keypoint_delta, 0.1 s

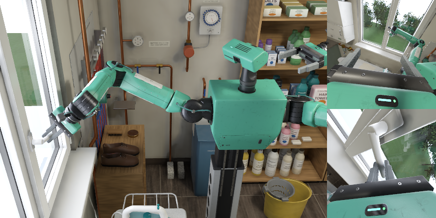R -433 786 1075, -74 66 -10, -66 -69 29, 17. L 460 523 1168, -93 19 -31, -32 -2 95, 110. Camera 2320, 0 52 85, 100 0 0

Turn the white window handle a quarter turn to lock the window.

R494521506494486476515512472 L498500500500500499501500499
